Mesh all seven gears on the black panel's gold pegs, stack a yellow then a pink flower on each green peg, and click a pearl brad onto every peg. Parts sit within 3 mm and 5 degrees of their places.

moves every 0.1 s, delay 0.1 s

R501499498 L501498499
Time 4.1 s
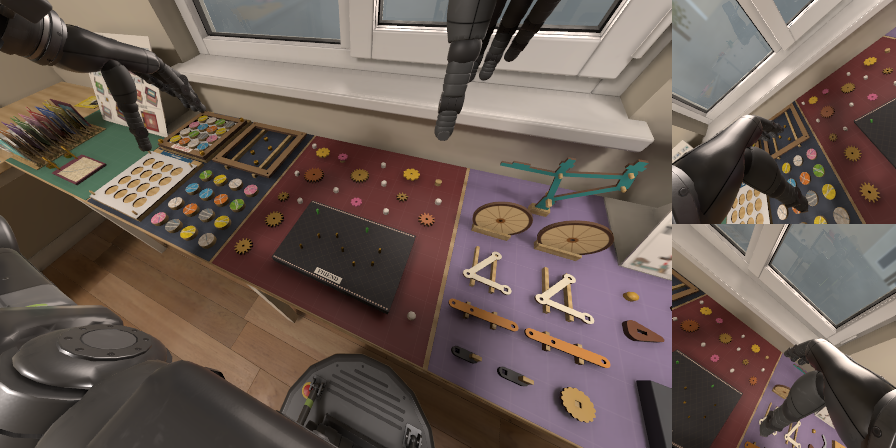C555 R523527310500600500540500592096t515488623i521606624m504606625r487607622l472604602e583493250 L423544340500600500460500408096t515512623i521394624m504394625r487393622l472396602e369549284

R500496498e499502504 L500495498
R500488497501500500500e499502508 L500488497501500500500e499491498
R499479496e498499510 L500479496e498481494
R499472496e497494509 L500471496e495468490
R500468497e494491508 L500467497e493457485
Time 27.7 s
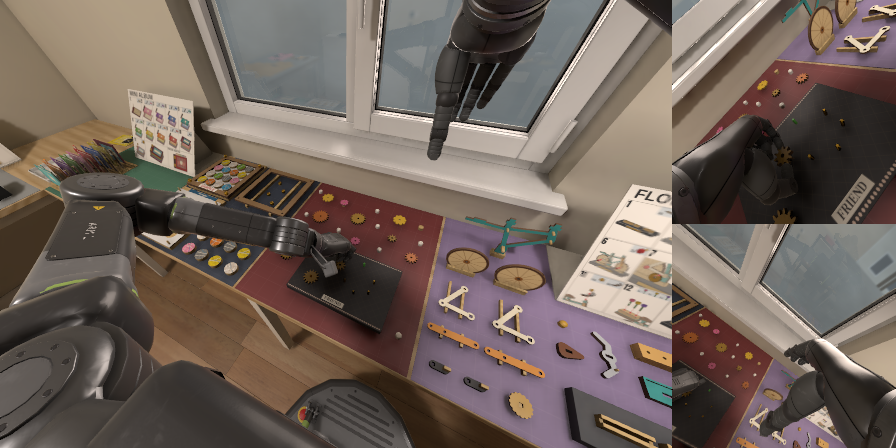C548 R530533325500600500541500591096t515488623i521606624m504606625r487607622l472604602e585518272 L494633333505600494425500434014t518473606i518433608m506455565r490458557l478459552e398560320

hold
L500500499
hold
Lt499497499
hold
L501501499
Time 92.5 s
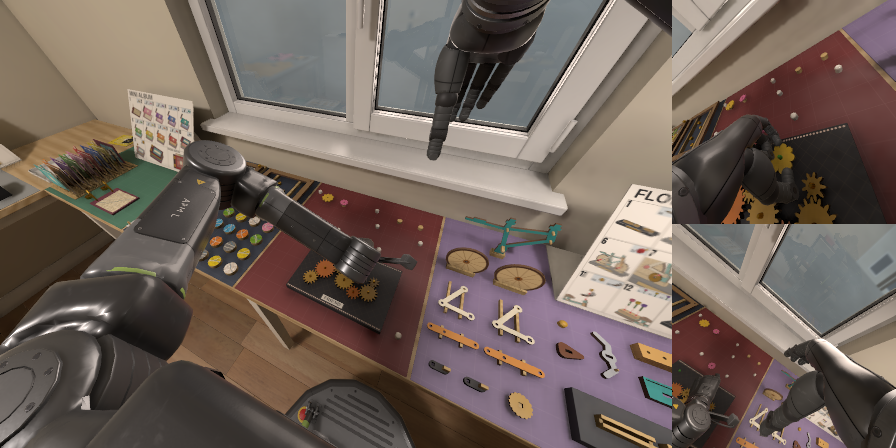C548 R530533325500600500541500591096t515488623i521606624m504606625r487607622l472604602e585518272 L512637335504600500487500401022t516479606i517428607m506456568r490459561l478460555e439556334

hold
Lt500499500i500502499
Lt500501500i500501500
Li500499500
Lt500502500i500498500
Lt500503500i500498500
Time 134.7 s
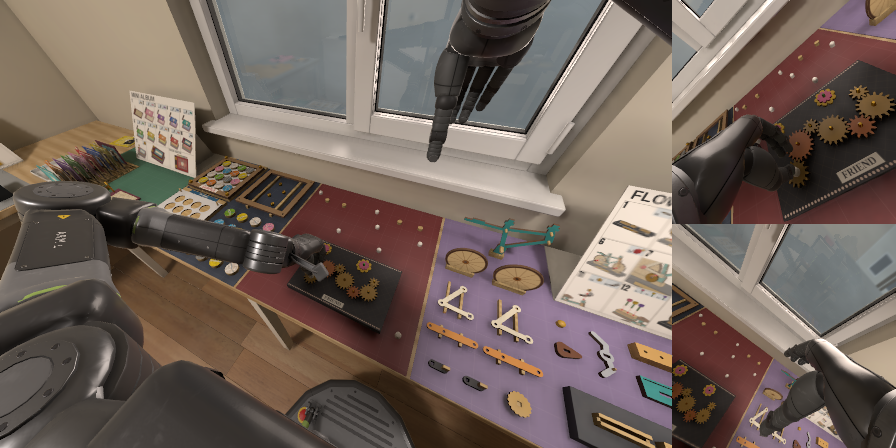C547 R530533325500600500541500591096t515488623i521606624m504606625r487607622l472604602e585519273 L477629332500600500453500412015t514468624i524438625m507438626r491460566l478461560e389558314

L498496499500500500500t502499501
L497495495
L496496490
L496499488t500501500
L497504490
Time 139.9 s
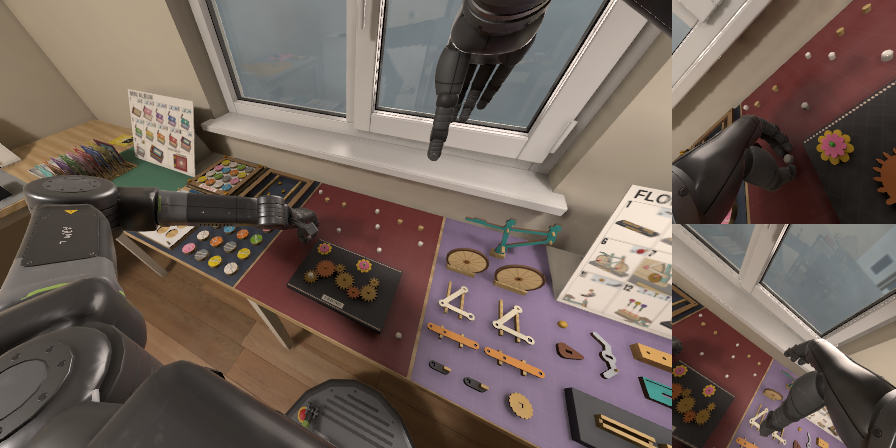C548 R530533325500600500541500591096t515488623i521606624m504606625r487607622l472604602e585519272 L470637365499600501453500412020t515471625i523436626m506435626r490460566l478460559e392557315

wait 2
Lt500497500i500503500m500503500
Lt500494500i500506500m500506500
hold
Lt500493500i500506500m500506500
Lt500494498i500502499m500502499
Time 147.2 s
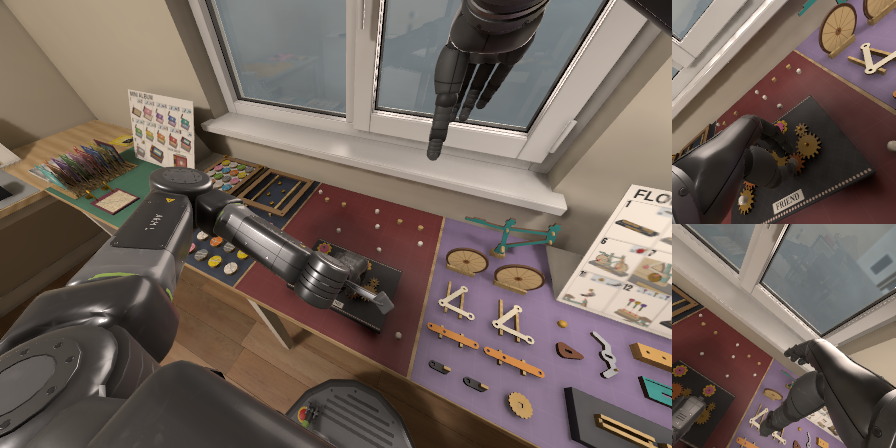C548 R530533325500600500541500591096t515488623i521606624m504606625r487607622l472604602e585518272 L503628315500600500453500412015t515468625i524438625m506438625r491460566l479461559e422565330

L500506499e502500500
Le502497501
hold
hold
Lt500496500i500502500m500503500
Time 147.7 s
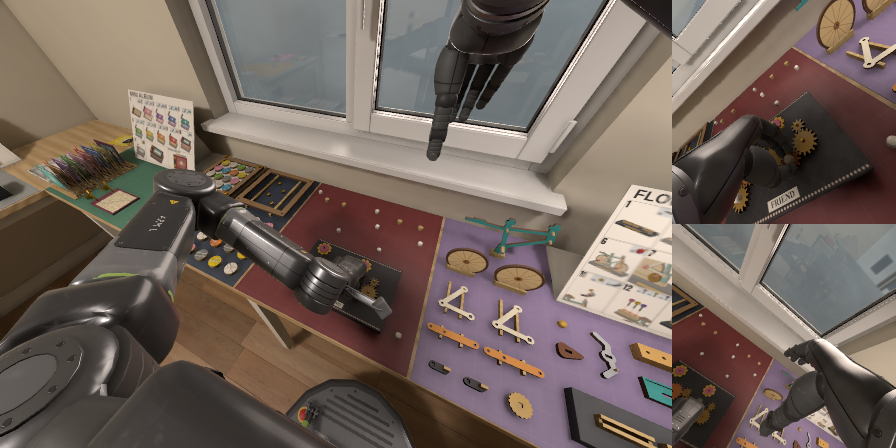C548 R530533325500600500541500591096t515488623i521606624m504606625r487607622l472604602e585518272 L503631315500600500453500412015t515468625i524438625m506438625r491460566l479461559e423566330

Lt500494500i500505500m500505500
Lt500494500
Lt500499499i500505500m500505500
Li500505500m500501500
Lt500494498i499501499m500501499
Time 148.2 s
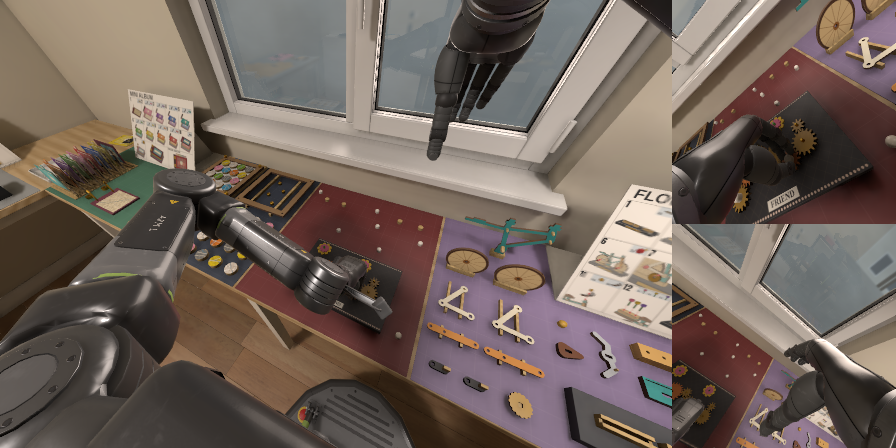C548 R530533325500600500541500591096t515488623i521606624m504606625r487607622l472604602e585518272 L503631315500600500453500412008t515466625i524443626m506443626r491460566l479461559e423566330

Lr500500498l500500498
L500496499m500501499
L500494499
L501492500
L501493500i500502500r499499499l500500499
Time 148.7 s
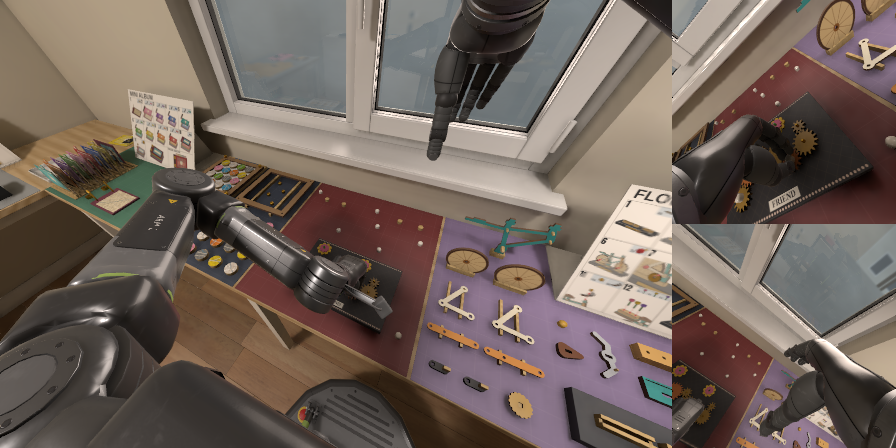C548 R530533325500600500541500591096t515488623i521606624m504606625r487607622l472604602e585518272 L503629315500600500453500412004t515462624i523443625m506443625r491460564l479461558e423565330

L501495500i500501500
hold
hold
Lt500501501m500501501r500501503l501500503
Lt500499501i501503501m500504501
L500498499t500510501i501493501m500493501r500500502l500500502
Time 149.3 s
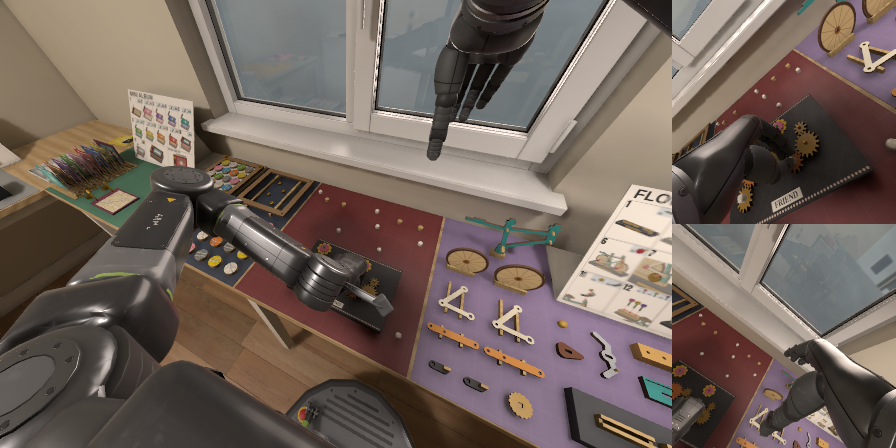C548 R530533325500600500541500591096t515488623i521606624m504606625r487607622l472604602e585518272 L503628315500600500453500412001t515460624i523444625m506445626r490460565l479461559e423564330

L501495499t500511500i500491500m500491500r500500501
L505492496t500510500
L513491490i500496500
L522493481
L529496471e551510506
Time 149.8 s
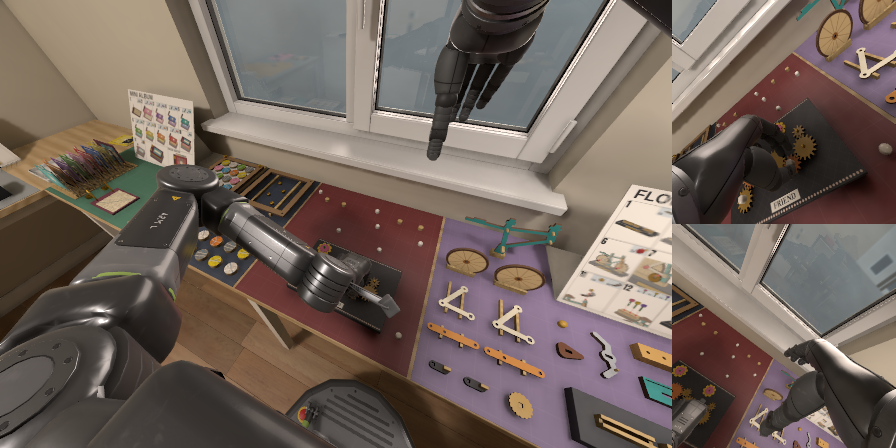C548 R530533325500600500541500591096t515488623i521606624m504606625r487607622l472604602e585518272 L507625312500600500453500412020t515471624i524436626m506436626r490460566l478461559e429565332

L532501464e559515503
L534506462e562519498
L532509465e556520493
L529510469
L523509475
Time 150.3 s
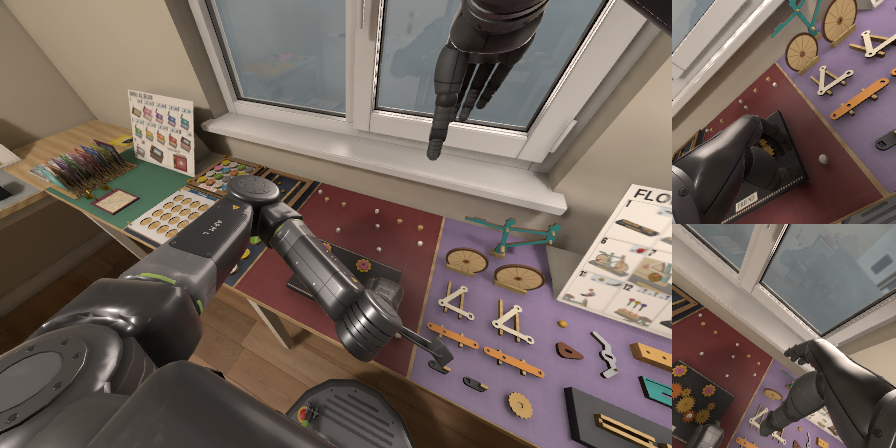C548 R530533325500600500541500591096t515488623i521606624m504606625r487607622l472604602e585518272 L521628297500600500453500412020t515471624i524436626m506436626r490460566l478461559e452572331

L516507482501500500500
L510505489
L504504495
hold
hold
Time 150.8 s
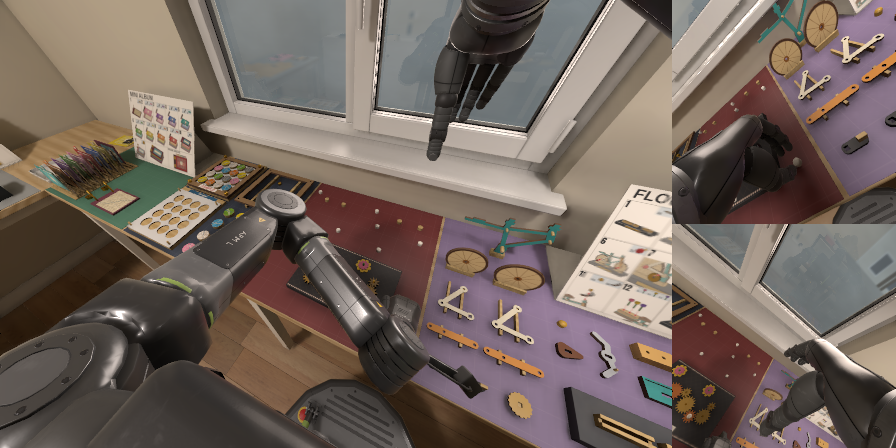C548 R530533325500600500541500591096t515488623i521606624m504606625r487607622l472604602e585518272 L527632290500600500453500412020t515471624i524436626m506436626r490460566l478461559e464578327

hold
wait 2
L500503498
L501507497499500500500
L501511497
L500512499
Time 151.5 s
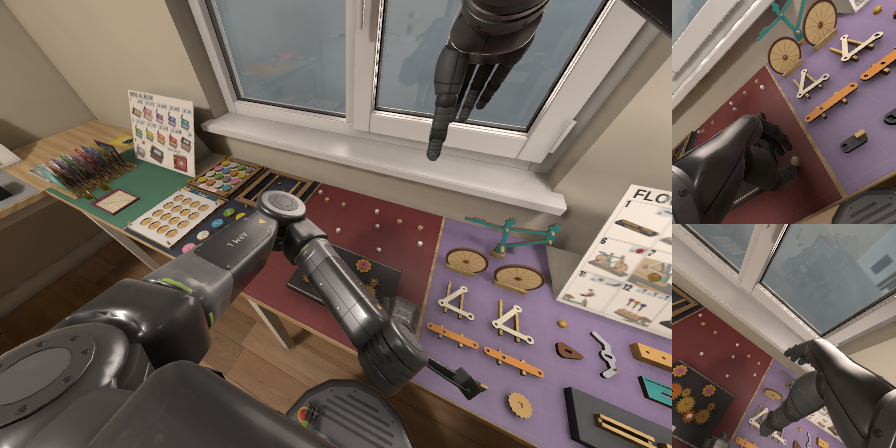C548 R530533325500600500541500591096t515488623i521606624m504606625r487607622l472604602e585518272 L527633290500600500453500412020t515471624i524436626m506436626r490460566l478461559e464579327

L499511499e499502499
L499508499
L500504499
hold
hold
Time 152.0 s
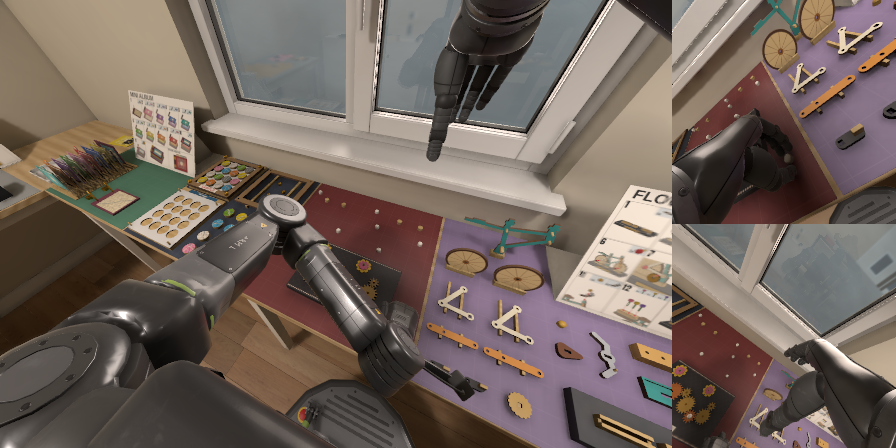C548 R530533325500600500541500591096t515488623i521606624m504606625r487607622l472604602e585519272 L527638290500600500453500412020t515471624i524436626m506436625r490460566l478461559e464580327

Lt500495500i500505500m500505500
hold
Lt500494500i500506500m500505500
Lt500494500i500507500m500505500
Lt500499500i500503499m500501500
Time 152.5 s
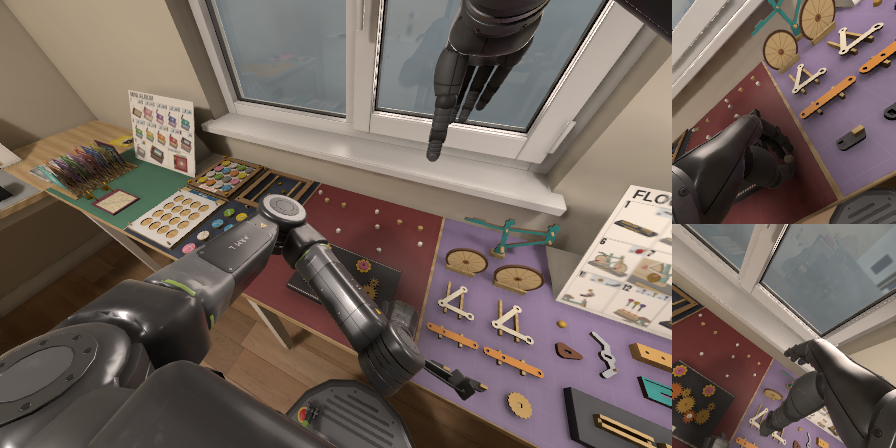C548 R530533325500600500541500591096t515488623i521606624m504606625r487607622l472604602e585519272 L527637290500600500454500411010t515466625i524439626m506441626r490460566l478461559e464580327

Lt500495498i499505498m500503498r500500499l501500499
Lt500494498i499505498m500503498r500500497l501500497
L499500498m500504499
L499496499t501495499r500500497
L499491500r500500497l500500498
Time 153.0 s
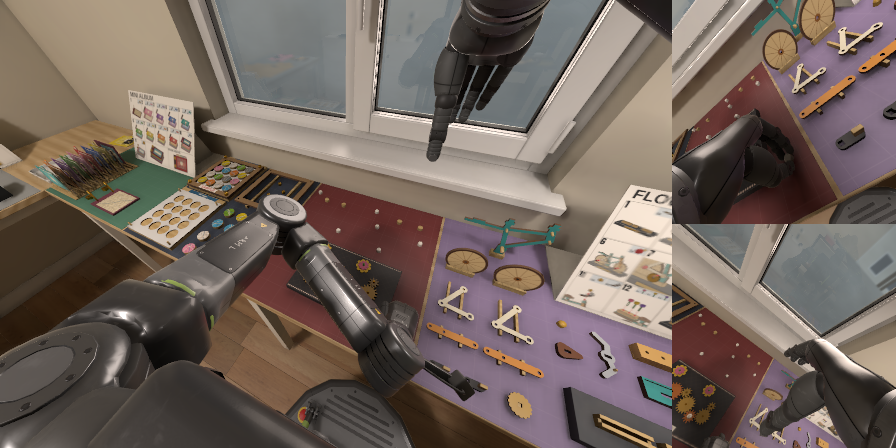C548 R530533325500600500541500591096t515488623i521606624m504606625r487607622l472604602e585519272 L527637290500600500453500412006t515464624i524442626m506443625r490460563l479461557e464580327

L495484507500501500500m500502499l500499498
L489479516500503500500
L480478531500504500500r500499498l500499498
L474481541500504500500e445469515
L472486544500504500500e440470510
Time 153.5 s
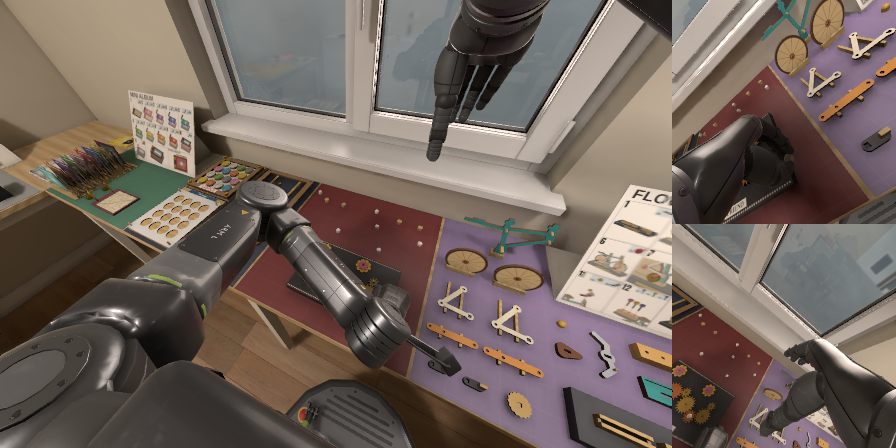C548 R530533325500600500541500591096t515488623i521606624m504606625r487607622l472604602e585519272 L521629301500600500449500414006t515464624i524442626m506444625r490459560l478460554e450571332

L475490539500505500500e444475504
L480493530500504500500e455483500
L487496521500503500500e469489498
L494500510e484495499
L498502504501501500500
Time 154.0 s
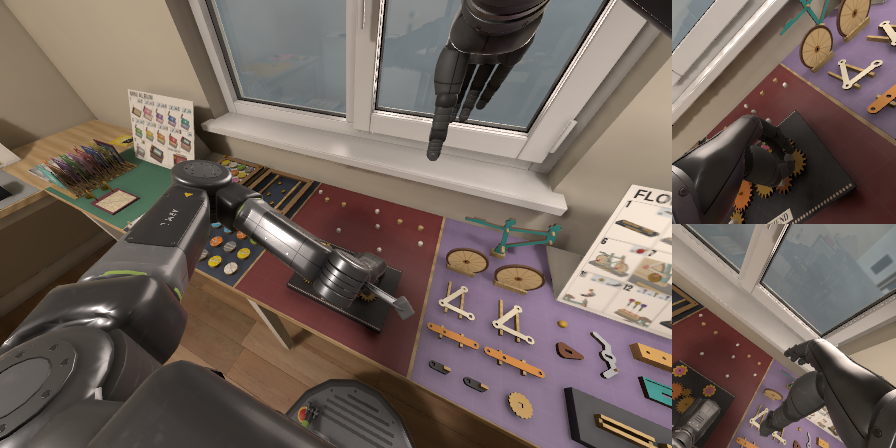C548 R530533325500600500541500591096t515488623i521606624m504606625r487607622l472604602e585518272 L512626315500600499444499417006t515464624i524442626m506444625r490459559l478460553e431563332

L500502499
hold
hold
L500502498
L499504498
L499505498
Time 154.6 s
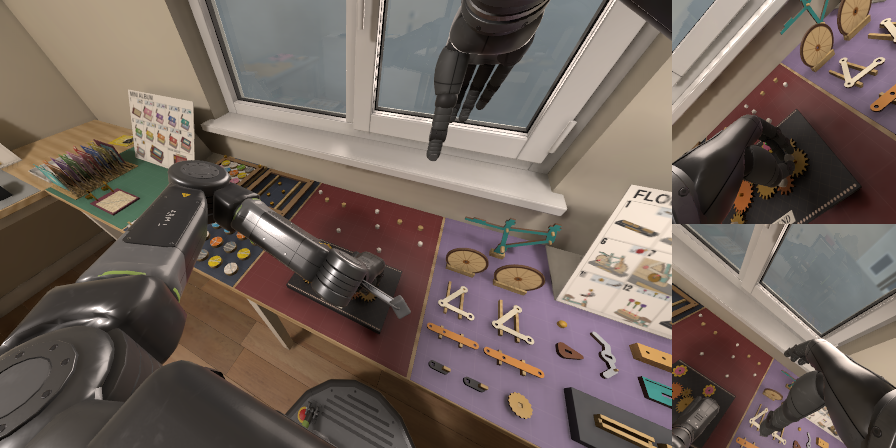C548 R530533325500600500541500591096t515488623i521606624m504606625r487607622l472604602e585518272 L512627315500600500444500417006t515464624i524442626m506444625r490459559l478460553e430563332

L500504499
L500504499
L500504499
L500503499
hold
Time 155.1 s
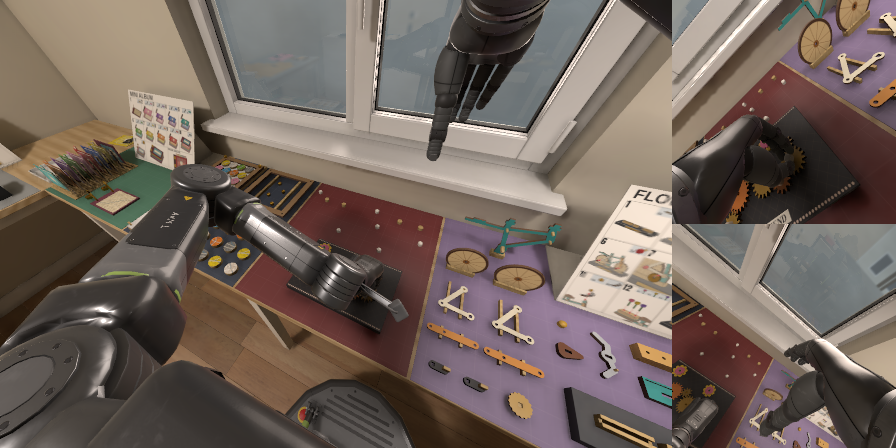C548 R530533325500600500541500591096t515488623i521606624m504606625r487607622l472604602e585518272 L512630314500600500444500417006t515464624i524442626m506444625r490459559l478460553e430565332

hold
hold
Lt500497499i500501499m500501499
Lt500499500i500500501m500501500
Lt500501500i500499500m500499500
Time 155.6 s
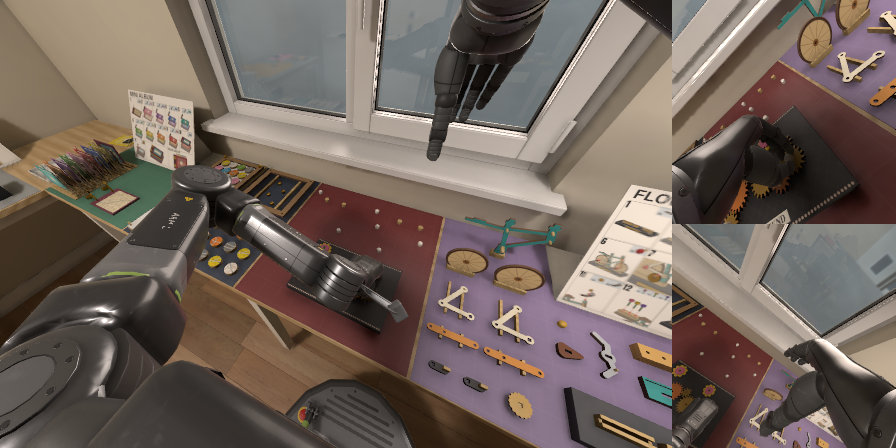C548 R530533325500600500541500591096t515488623i521606624m504606625r487607622l472604602e585518272 L512630314500600500444500417007t515464624i524442625m506443625r490459559l478460553e430565332

Lt500502500i500498500m500498500
Lt500503500i500498499m500497500
Li500497500m500497500
Lm500497500r500500501l500500501
Lr500500503l500501503
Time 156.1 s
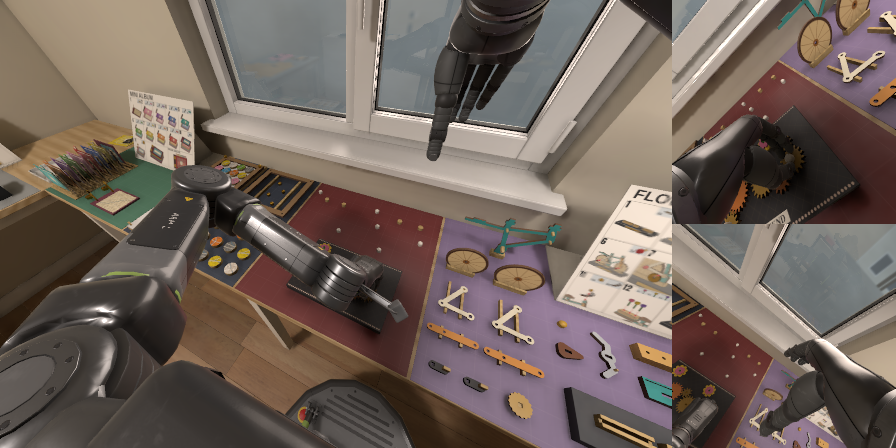C548 R530533325500600500541500591096t515488623i521606624m504606625r487607622l472604602e585518272 L512630314500600500444500417012t515467624i524439625m506440625r490459559l478460553e430565332

L500497499r500500504l500501504
L500492499i499500500l501501504
L502489501r500500502
L505490504r500500502
L507494507r500500502l500500501
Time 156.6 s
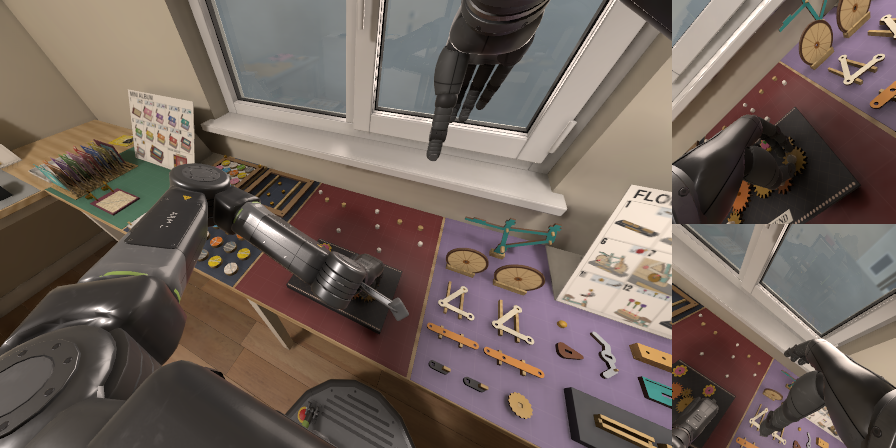C548 R530533325500600500541500591096t515488623i521606624m504606625r487607622l472604602e585518272 L512628315500600500444500417014t515468624i524438626m506439625r490459564l479461558e430564332

L507498508l500500501
L506504507l500500501
L503511503r500501501
L501512500e502504500
hold
